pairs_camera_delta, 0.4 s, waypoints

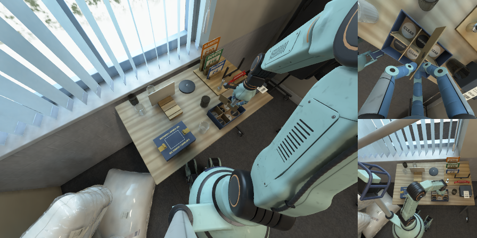R 305 -82 654, -2 43 90, 75 -60 30, 0, tips 0 -9 146, 6 4 146, -5 4 146. Base. Camera 691, 0 -42 -91

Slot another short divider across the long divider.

position x=+32 y=+8 z=+8 rotation rx=+0.0 ry=+3.6 rz=+6.4 grip=+3 thumb thumb_x=+0 thumb_y=+15 thumb_z=-8 index index_x=-17 index_y=-10 index_z=-12 middle middle_x=+15 middle_y=-10 middle_z=-12 | base forward=+0 left=+0 turn_left=+0.0
